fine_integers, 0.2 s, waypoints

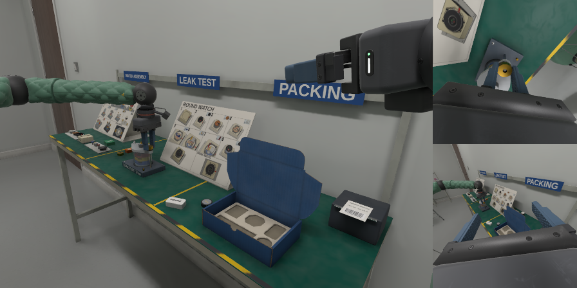R 581 -452 436, 58 81 -11, 81 -56 15, 110. L 760 288 115, 0 -1 -100, -97 -26 0, 28. Base. Camera 255 -556 438, 69 65 -31, 69 -73 1
58108,-45248,43628,-17183,-10509,-16693,11000,75967,28782,11525,24840,-19105,90,2756,0,0,0

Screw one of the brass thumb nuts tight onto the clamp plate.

58083,-45234,43631,-17176,-10517,-16707,11000,76066,28745,11509,19291,-24671,46,1652,7,-5,0
